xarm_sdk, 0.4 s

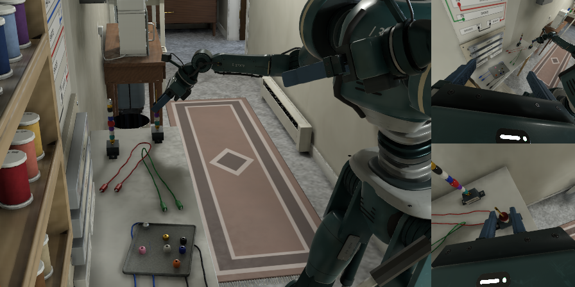R 399 -650 106, 65 -23 -73, -34 -94 -1, 29. L 338 227 485, 46 -77 -43, -88 -48 -9, 110. Base. Camera 701 879 719, -28 -86 -43, -95 30 2
right.set_servo_cartesian([398.9, -650.0, 106.2, -179.5, -43.3, -20.4])
right.set_gripper_position(228)
left.set_servo_cartesian([338.4, 227.2, 485.5, -168.6, -64.0, -71.7])
left.set_gripper_position(850)
base.move(0.0, 0.0, 0.0)

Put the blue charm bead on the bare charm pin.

right.set_servo_cartesian([393.2, -648.1, 108.4, -179.6, -43.4, -20.4])
right.set_gripper_position(232)
base.move(-0.1, 0.2, 0.0)
